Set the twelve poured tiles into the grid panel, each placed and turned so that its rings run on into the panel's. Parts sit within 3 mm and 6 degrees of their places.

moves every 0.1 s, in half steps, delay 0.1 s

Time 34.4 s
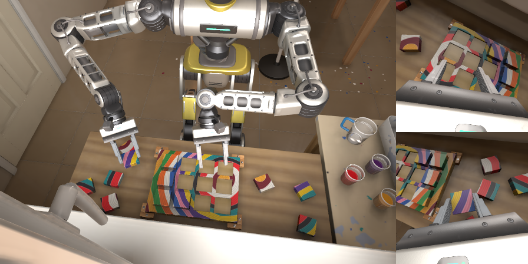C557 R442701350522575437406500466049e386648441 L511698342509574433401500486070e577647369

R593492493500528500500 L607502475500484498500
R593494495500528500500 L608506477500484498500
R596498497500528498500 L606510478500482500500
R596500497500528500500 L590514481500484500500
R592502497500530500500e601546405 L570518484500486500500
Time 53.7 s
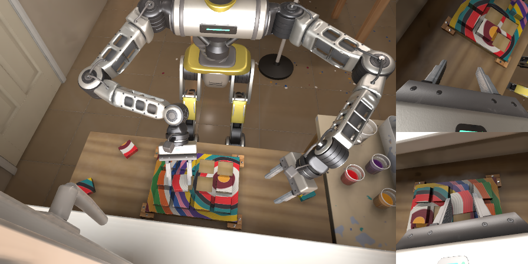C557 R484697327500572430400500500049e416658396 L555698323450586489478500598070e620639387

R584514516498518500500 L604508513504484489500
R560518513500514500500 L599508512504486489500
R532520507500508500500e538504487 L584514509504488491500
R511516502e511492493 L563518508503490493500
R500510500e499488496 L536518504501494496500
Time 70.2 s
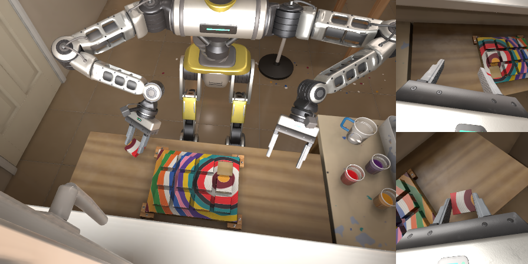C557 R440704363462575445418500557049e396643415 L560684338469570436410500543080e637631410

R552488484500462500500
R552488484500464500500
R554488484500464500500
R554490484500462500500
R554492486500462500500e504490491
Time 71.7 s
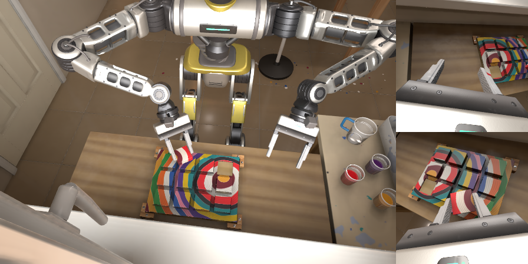C557 R485698351531575441411500454049e403635404 L560684338469570436410500543080e637631410

R551498490500464500500
R551498490500462500500
R550500493500462500500e533472472
R550502493500462500500e536466471
R548502493500462500500e544466469
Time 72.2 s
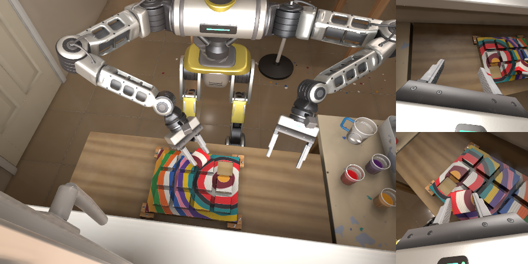C557 R499698348550575456433500426049e410630397 L560684338469570436410500543080e637631410

R546502494500464500500
R545502492498464500500
R545504492498464502500
R544506494500462500500
R540508497500462500500
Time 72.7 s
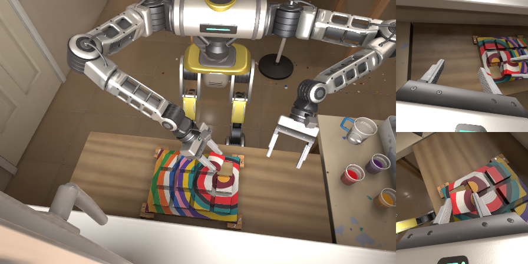C557 R513698346561575475463500407049e421625390 L560684338469570436410500543080e637631410

R532510497500468500500
R526512498500478498500
R514516499498488498500
R504516501498496500500
R500510500
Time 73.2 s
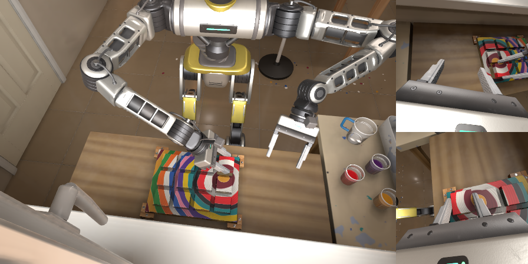C557 R521702345566574491487500401049e426638386 L560684338469570436410500543080e637631410

R500506500
hold
R498502500
hold
hold
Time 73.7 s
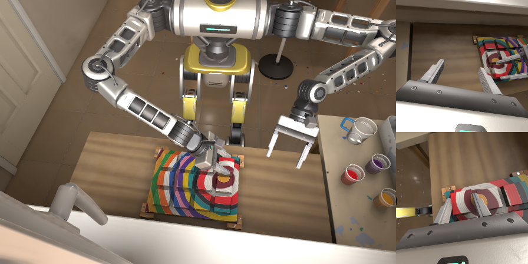C557 R521703346566575491487500401049e426639386 L560684338469570436410500543080e637631410

hold
R498506500
R498514500502498502500
R498518500
R500518502
R500514500
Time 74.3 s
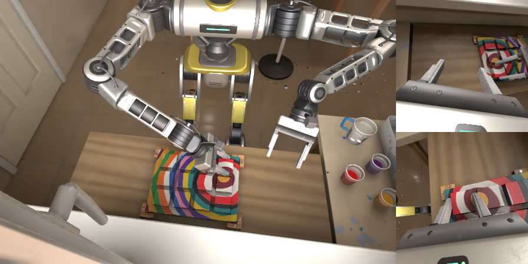C557 R520706346565575493488501401049e427640386 L560684338469570436410500543080e637631410

R500510500500500500510
R500504500500500500505
R500500500
R500482500500502500500
R496466501500506500500
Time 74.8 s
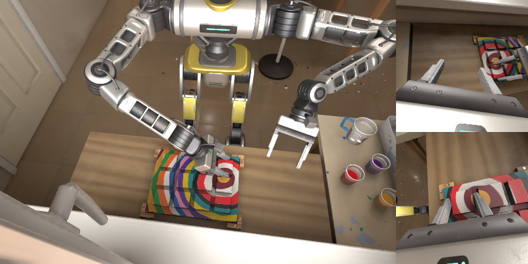C557 R520708346565575493488501401054e427642386 L560684338469570436410500543080e637631410

R481460498498518500500
R467464497500530498526
R452470499499534496500
R441474501500534498500e469434528
R433476503500534498500e465440535
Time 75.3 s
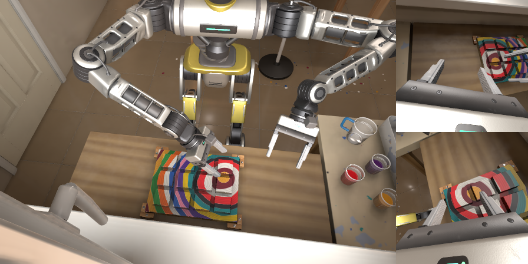C557 R513699345563574479469500405080e421630389 L560684338469570436410500543080e637631410

R429476502502534498500e452472542
R423478503502536498500e440494551
R418480502500536498500e441500555
R415482503500536500500e440504561
R411482504500534500500e441510567
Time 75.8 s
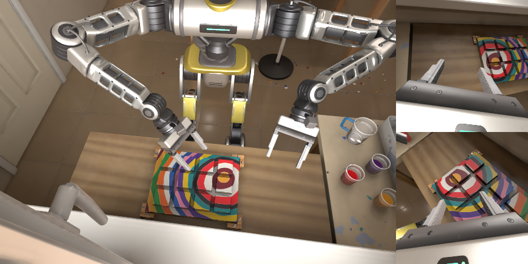C557 R493692346554573459439500421080e407622402 L560684338469570436410500543080e637631410

R407482505498534498500e445514572
R402482504498534498500e451512575
R400484504500534500500
R399486507500534500500e458528584
R397486507498532500500
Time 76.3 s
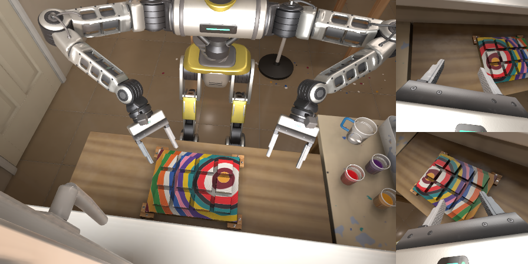C557 R467687347539572442417500445080e392625422 L560684338469570436410499543080e637631410

R395488508498528500500
R397488507500526500500
R399490507500524500500
R413494506498520500500
R431498505498514500500
